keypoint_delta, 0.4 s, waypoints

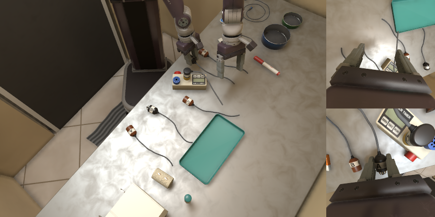R 60 913 656, 18 97 -19, -73 0 -68, 31. L 200 832 536, 6 89 -45, -88 -17 -44, 81. Camera 975, -7 91 42, 100 8 0

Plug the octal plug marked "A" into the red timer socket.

R477442486506493488544501540 L500500500
